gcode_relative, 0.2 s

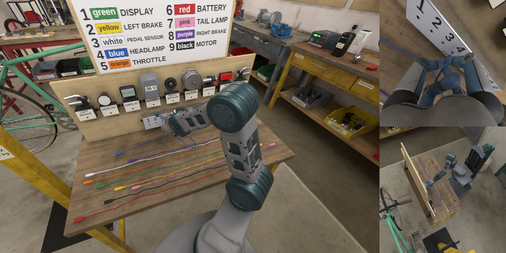R 626 -77 74, 73 -10 -68, -14 -99 0, 3, tips 0 -10 157, 23 0 157, 0 12 156, 23 0 98. Base. Head -27 43. Camera 13 125 670, 64 -34 -69, -46 -89 0

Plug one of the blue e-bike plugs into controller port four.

G91 G1 X3.3 Y-0.8 Z-0.1 A-0.1 B-0.5 C-0.2 S0.0
